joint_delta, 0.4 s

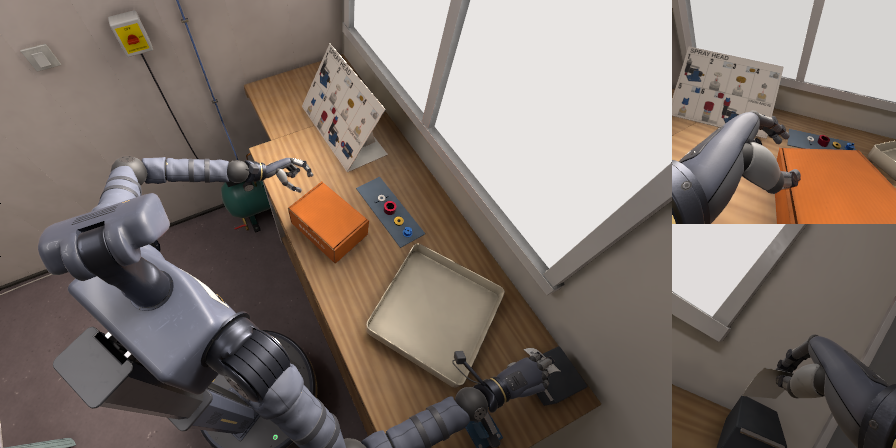R joints -11 46 29 79 1 -2 45, 509 -723 195, 70 -39 -60, 51 -31 80, 0, tips 14 45 124, 23 54 125, 6 60 124, -10 43 56, -22 42 51. L joints 55 54 -79 96 20 -7 103, 612 134 164, 20 -77 -60, -97 -6 -24, 51, tips 16 -14 124, 23 -79 126, 6 -79 125, -10 -41 66, -21 -39 59. Torso joints 802. Base. Camera 61 -441 1223, 39 31 -86, 60 -80 -2

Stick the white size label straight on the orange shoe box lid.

R485382503711466373466501t502507498i499495498m500497499r500500500l501499501 L499500501500499500500500t500500500i500500500m500500500r500500500l500500500 B500500500
